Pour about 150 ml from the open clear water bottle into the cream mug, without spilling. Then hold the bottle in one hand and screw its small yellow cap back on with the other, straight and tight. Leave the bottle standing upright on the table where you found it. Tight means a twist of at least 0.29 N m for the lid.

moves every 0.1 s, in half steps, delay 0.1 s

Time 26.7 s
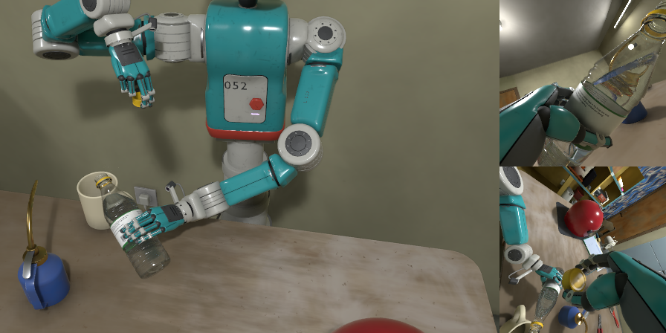C540 R455607423500600500554500416027t510511582i516548583m504547583r494528540l486526536e409598466 L448665401420548464523580556054t511504582i514439584m502440583r491440581l481440572e527641436

L501482504487500491500
L501480502486500489500e504500499
L502480501486500489500e504498499
L502484501489500493500e501496496
L502486501492500494500
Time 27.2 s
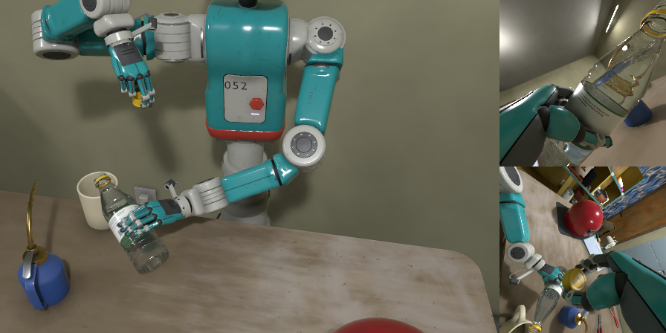C540 R455607423500600500554500416027t510511582i516548583m504547583r494528540l486526536e409598466 L448661400424551460531583546054t511504582i514439584m502440583r491440581l481440572e528641436

L503488503492500494500
L505488503492500494500
L503488503494500495500
L503490503495500497500
L503492503497500497500
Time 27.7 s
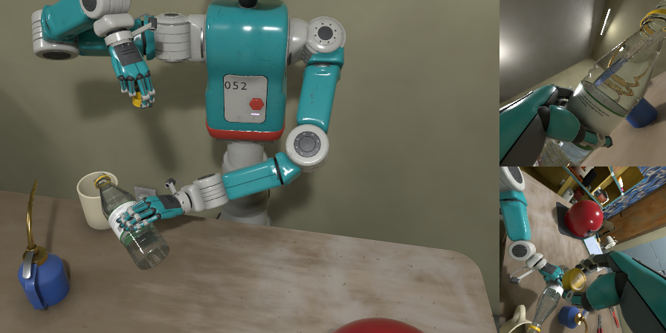C540 R455607423500600500554500416027t510511582i516548583m504547583r494528540l486526536e409598466 L448659400427552456535584541054t511504582i514439584m502440583r491440581l481440572e529640434

hold
L503494503
L503494503498500501500
L502494501498500499500
L502494501498500499500
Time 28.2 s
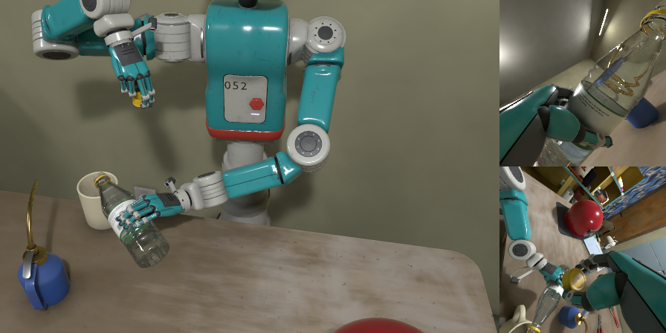C540 R455607423500600500554500416027t510511582i516548583m504547583r494528540l486526536e409598466 L448658400427552455536584539054t511504582i514439584m502440583r491440581l481440572e530639434

L503494503
L503494503
L503494503498500499500
hold
hold
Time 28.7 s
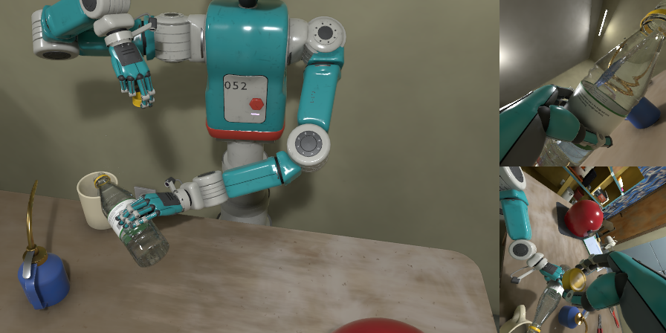C540 R455607423500600500554500416027t510511582i516548583m504547583r494528540l486526536e409598466 L448658400428552454537585538054t511504582i514439584m502440583r491440581l481440572e530639434

L503494503
L503494503499500498500
hold
Ri499496499m500497500
L503494503498500501500
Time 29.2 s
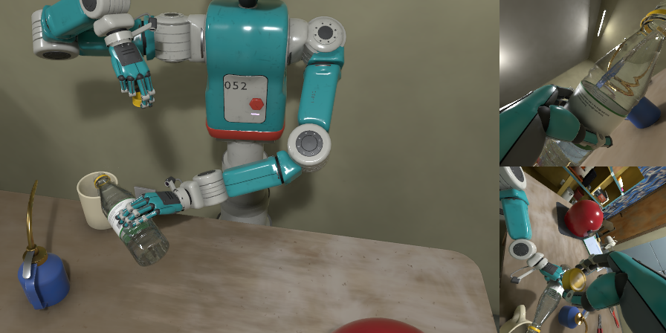C540 R455607423500600500554500416027t510511582i516548583m504547583r494528540l486526536e409598466 L448657400429553454538584537054t511504582i514439584m502440583r491440581l481440572e530639434

hold
L501494504498500499500
hold
hold
hold
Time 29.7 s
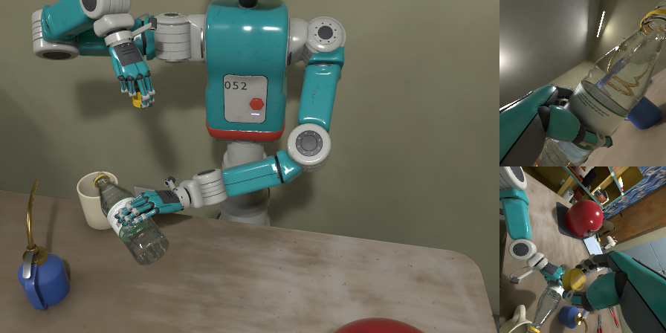C540 R455607423500600500554500416027t510511582i515548583m504548583r494528540l486526536e409598466 L448657400429553453539585536054t511504582i514439584m502440583r491440581l481440572e530639434

L503494503498500499500
hold
hold
hold
hold
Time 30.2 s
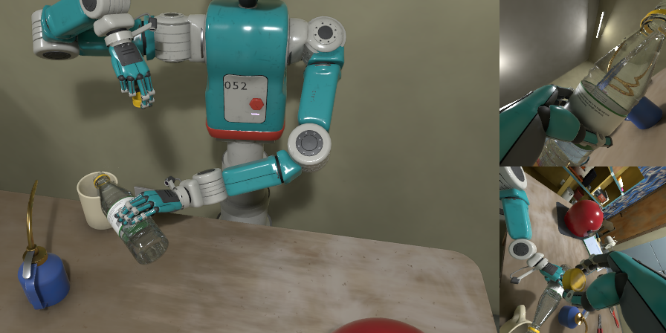C540 R455607423500600500554500416027t510511582i515548583m504548583r494528540l486526536e409598466 L448657400429553453539585535054t511504582i514439584m502440583r491440581l481440572e530639433

hold
hold
L502492501498500499500
L503490503497500497500
L505492503497500497500
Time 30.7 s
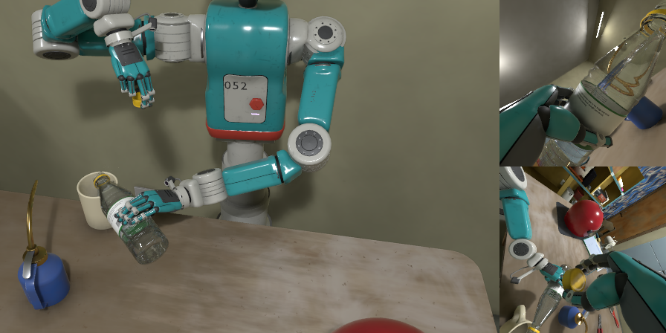C540 R455607423500600500554500416027t510511582i515548583m504548583r494528540l486526536e409599466 L448656400429553452540585535054t511504582i514439584m502440583r491440581l481440572e530638433

hold
hold
L503494503
L503494503498500499500
hold
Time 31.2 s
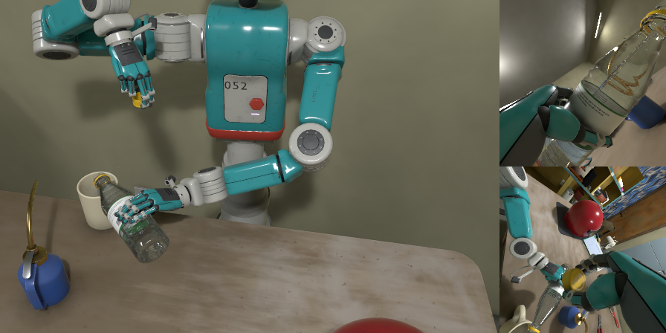C540 R455607423500600500554500416027t510511582i515548583m504548583r494528540l486526536e409599466 L448656400430553452541585534054t511504582i514439584m502440583r491440581l481440572e531638433

L503494503
hold
hold
L501494502498500499500
hold
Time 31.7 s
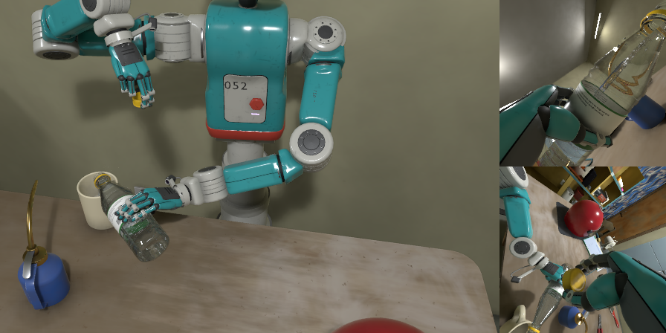C540 R455607423500600500554500416027t510511582i515548583m504548583r494528540l486526536e409599466 L449655400431553451542585533054t512504582i514439584m502440583r491440581l481440572e531638433

hold
L503496503
hold
hold
L503500503503500503500
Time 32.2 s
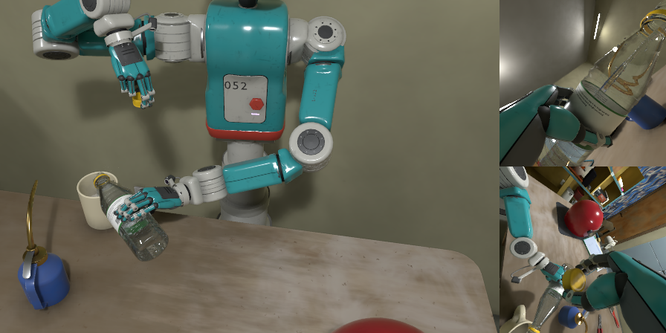C540 R455607423500600500554500416027t510511582i515548583m504548583r494528540l486526536e409599466 L448655400431553451542585532054t512504582i514439584m502440583r491440581l481440572e531638433

L503508503509500508500
L504516501514500511500
L504520501517500514500
L503522503519500515500
L502522506522500516500
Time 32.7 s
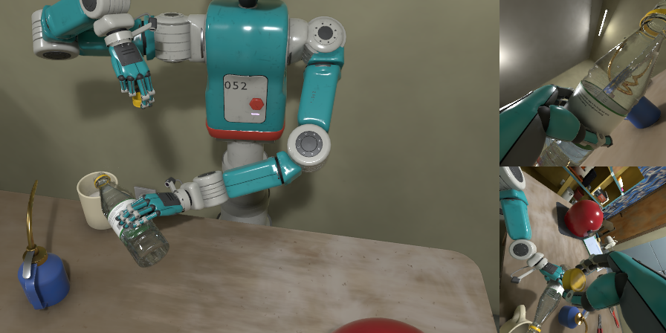C540 R455607423500600500554500416027t510511582i515548583m504548583r494528540l486526536e409599466 L448658400427552455536584540054t512504582i514439584m502440583r491440581l481440572e530640434

L502520506522500516500
L501518504520500517500
L501516504517500516500
L501508504517500514500
L503498503519500513500
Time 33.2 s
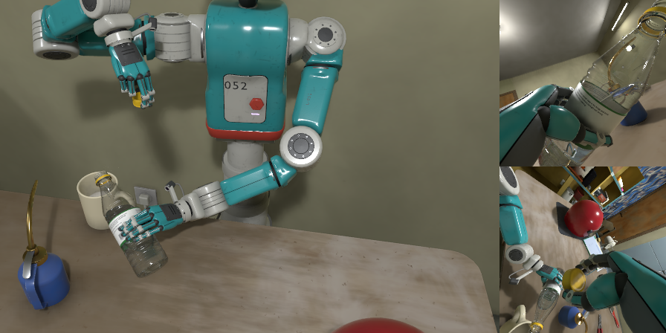C540 R455607423500600500554500416027t510511582i515548583m504548583r494528540l486526536e409599466 L448665401419548465523580555054t512503582i514439584m502440583r491440581l481440572e527643438

Rt499507499i501497499m500496499 L503490503519500515500
L506484500517500516500
L513482500519500515500
L520482504522500518500
Rt501507499i499497500 L534484511525500520500
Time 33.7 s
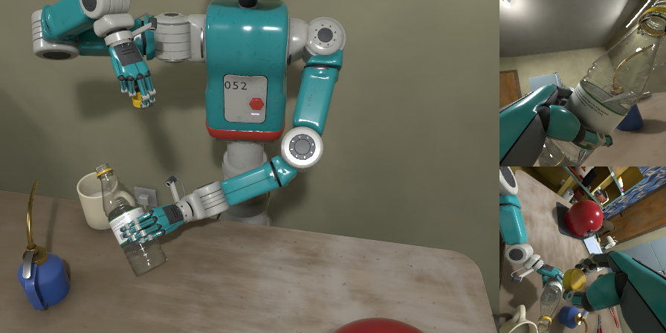C540 R455607423500600500554500416027t509511582i517548583m504548583r494528540l486526536e409598466 L449663401413542473513571569054t512503582i514439584m502440583r491440581l481440572e528643438

R505500503 L551486516525500522500
R513500502500498500500 L568490524525500522500
R526502503500494500500 L578496529525498522500t500465498r501504500
R546506501500488500500 L582498530525500522500
R566508499500482500500e519488452 L581498528525500522500
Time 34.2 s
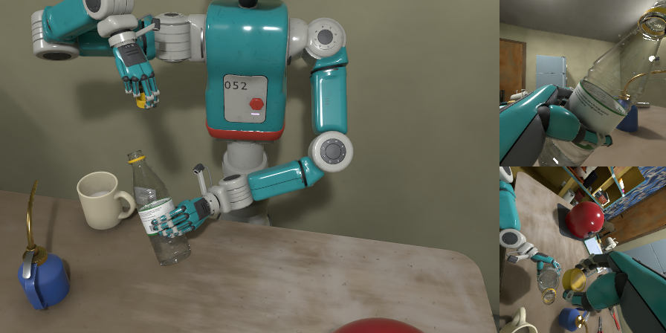C540 R458607423500600500555500417027t510511582i516548583m504548583r494528540l486526536e410598464 L463660405406529481500554584054t512503582i514439584m502440583r491440581l481440572e544646441

R587512499500476500500 L581498528525500522500
R600514499500470500500t502507499 L582500530525500522500
R606514498500470500500 L582500530527500521500
R608514499498470501500 L580500530527500521500
R606516499498470501500 L580500530525500522500
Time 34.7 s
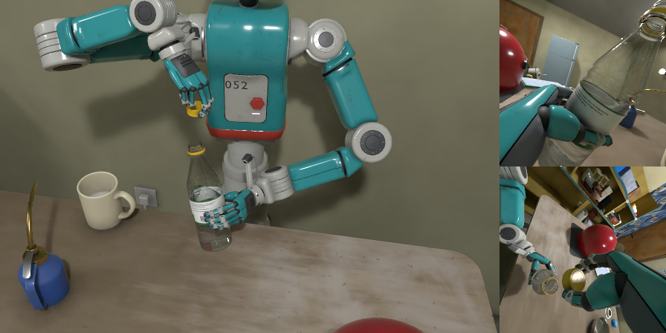C540 R481610422500600500573500432027t511511582i516548583m504548583r494528540l486526536e420595446 L484660413402514486491531595054t512503582i514439584m502440583r491440581l481440572e564644449

R600518499500472500500e574496440 L578500531525500522500
R584520500499476498500e564502456 L571498527523500520500
R565522501499480498500e552504470 L559498522519502515500
R540524501500488500500e534514480 L538500516514502511500
R520522502500494500500t499507499e517514489 L522498510509500508500
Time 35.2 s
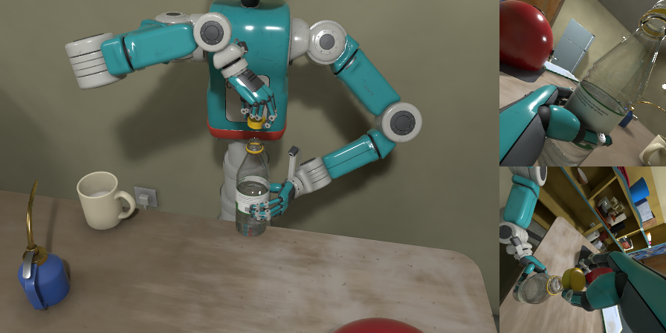C540 R505616421500600500587500451027t511511582i516548583m504547583r494528540l486526536e438594432 L504660420401499488488507599054t512503583i514438584m502439583r491440581l481440572e578637457

R505516503 L508498506
R499510502
hold
R499502502
R499500502
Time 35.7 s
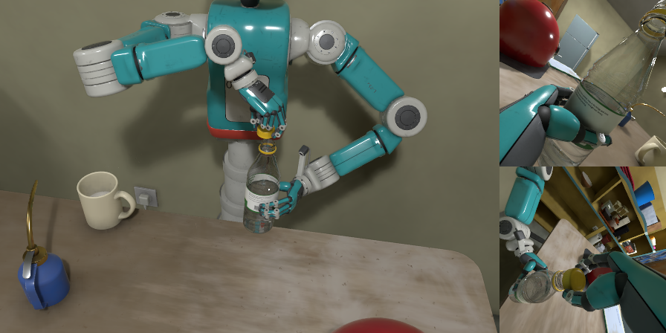C540 R508620421500600500588500453027t510511582i516548583m504548583r494528540l486526536e440596430 L507660421401496488488503599054t512503583i514438584m502439583r491440581l481440572e580635458

hold
hold
hold
R497498503
R494498502
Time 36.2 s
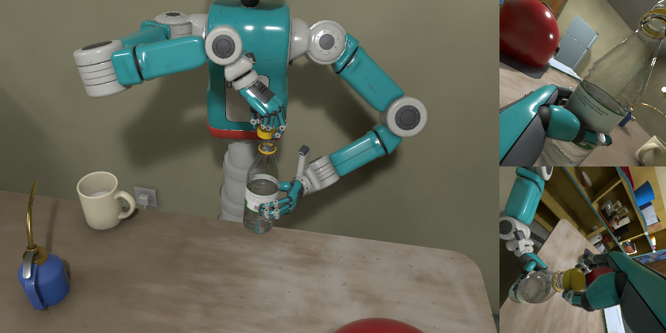C540 R508620421500600500588500453027t510511582i516548583m504548583r494528540l486526536e440596430 L507660421401496488488503599054t512503583i514438584m502439583r491440581l481440572e580635458

R494500502
R497500503
hold
hold
R499492502
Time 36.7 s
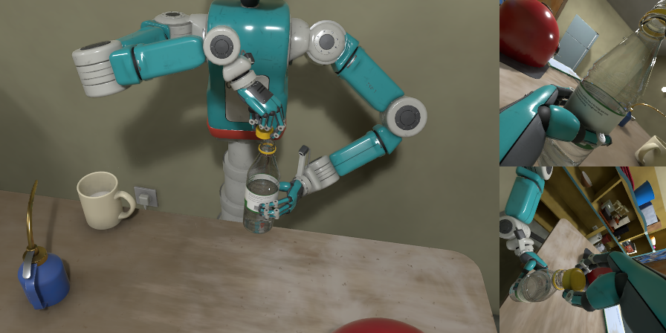C540 R507620421500600500588500453027t510511582i516548583m504548583r494528540l486526536e439597431 L507660421401496488488503599054t512503583i514438584m502439583r491440581l481440572e580635458

R497486503
R487480504500502500500 L492498500497500497500
R474474504500506500500 L482498495494500495500
R454470506500512500500 L466496489489500491500
R435472505500518500500 L452496485484500488500e469522474
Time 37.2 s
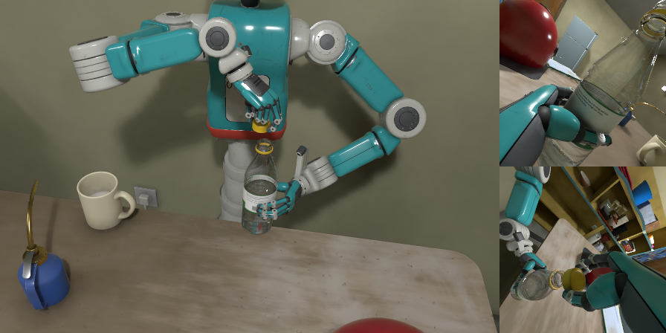C540 R505616421500600500587500452027t510511582i516548583m504548583r494528540l486526536e437595432 L506660420401497488488505599054t512503583i514438584m502439583r491440581l481440572e579636457

R416478506500524500500 L436496482480500483500e457528467
R404482506500528500500 L424496477475500478500e446532466
R400484507500528500500 L419498474472500477500e438530466
R398484508500528500500 L417498475472500477500e431526466
R400486507500530500500 L417496475473498479500e428520467
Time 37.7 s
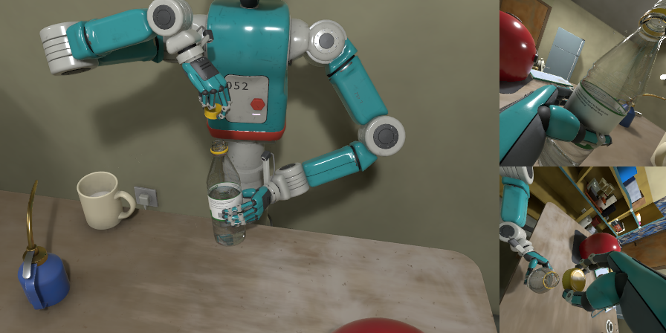C540 R483610422500600500575500434027t510511582i516548583m504548583r494528540l486526536e421595445 L488660414401511488491526596054t512503583i514438584m502439583r491440581l481440572e567643450

R406486507500528500500 L419496474473500479500
R418488506501524502500 L421496474472500477500
R435490505501520502500 L421496474472500477500
R455492503500514500500 L422498475472500477500
R474494504500508500500 L424498477472500477500
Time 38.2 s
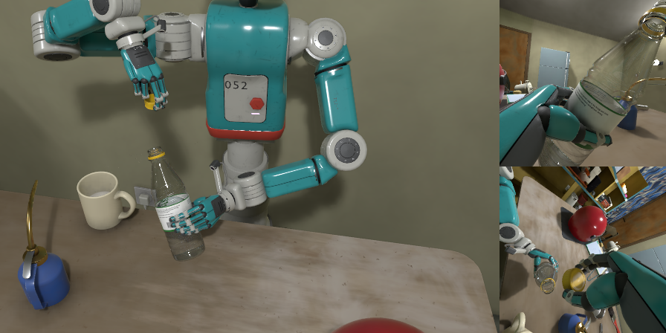C540 R459607423500600500557500418027t510511582i516548583m504548583r494528540l486526536e410598464 L465660407405527483499551586054t512503583i514438584m502439583r491440581l481440572e547647442

R490496503 L435500480473498479500
L449504484473498479500
R503498503 L466508491475500478500
L481510499475500480500
L492508502476500482500
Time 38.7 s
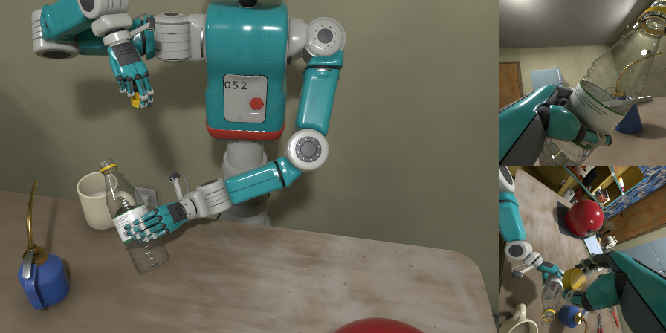C540 R454607423500600500554500416027t510511582i516548583m504548583r494528540l486526536e409598466 L449662401412540474511570571054t512503583i514438584m502439583r491440581l481440572e529645439

R503498503500502500500 L499504504478500482500
L501498504480500483500e495492491
L503494503481500485500
Rt501507499 L504492501484500488500
L504490501486500489500
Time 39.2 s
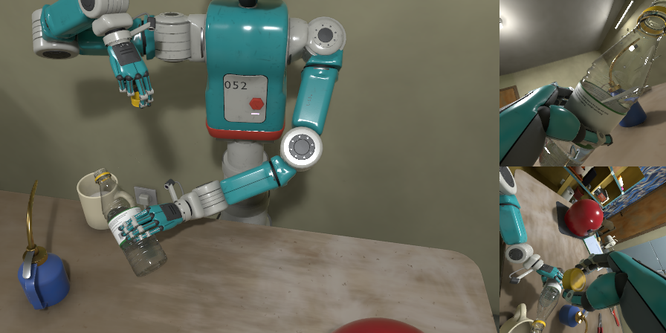C540 R455606423500600500553500415027t510511582i516548583m504548583r494528540l486526536e409598466 L448664401420548465523580556054t512503583i514438584m502439583r492440581l481440572e527643438

L505490503491500492500
L503494503494500495500
hold
hold
L503496503
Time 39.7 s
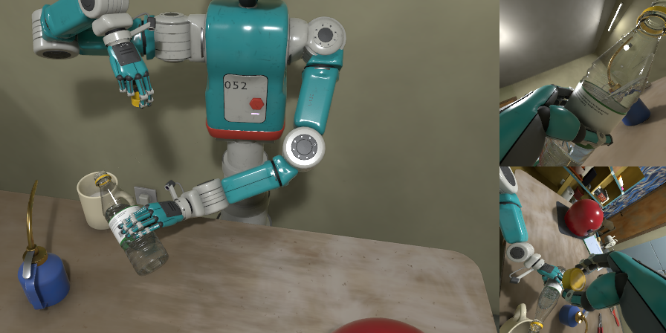C540 R455606423500600500553500415027t511511582i516548583m504548583r494528540l486526536e409598466 L448663401423550461528582550054t513503583i514438584m502440583r492440581l481440572e528643438

hold
hold
hold
R504500501
R507500502
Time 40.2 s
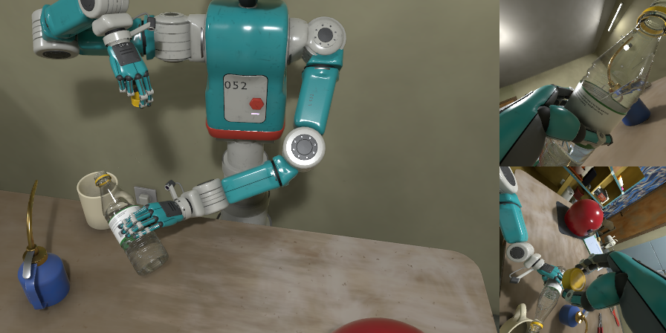C540 R455606423500600500553500415027t511511582i516548583m504548583r494528540l486526536e409598466 L448663401422550461528582550054t513503583i514438584m502440583r492440581l481440572e528643438

R507498502
hold
hold
L503492503495500497500
L502488501492500494500
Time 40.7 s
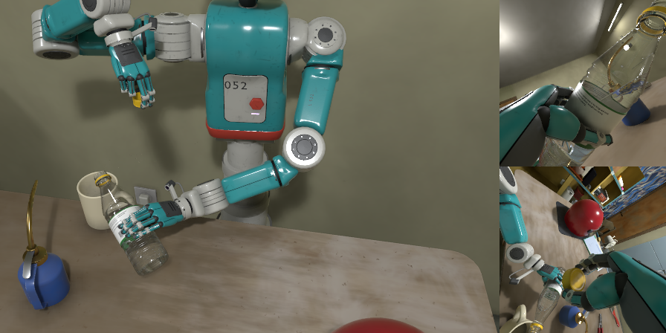C540 R455607423500600500553500415027t511511582i516548583m504547583r494528540l486526536e409598466 L448663401422550461528582550054t513503583i514438584m502440583r492440581l481440572e528643438

L504486501489500491500
L505484503486500489500
L505482503486500488500
L502480501486500488500
L502480501486500489500
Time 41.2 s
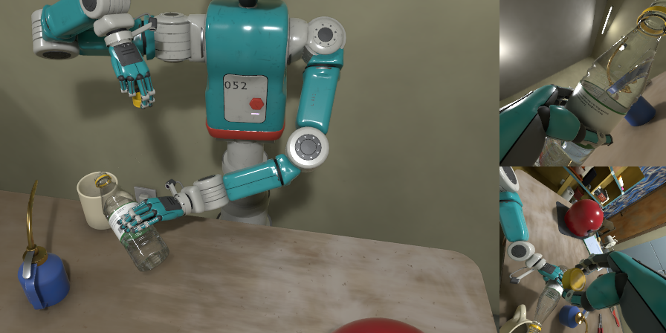C540 R455607423500600500553500415027t511511582i516548583m504548583r494528540l486526536e409598466 L449660400427552456535584542054t513503583i514438584m502440583r492440581l481440572e530642437

L503480503487500491500
Rt499507499 L504482505487500491500
L501482504489500491500
L501486504492500494500
L501490504495500497500
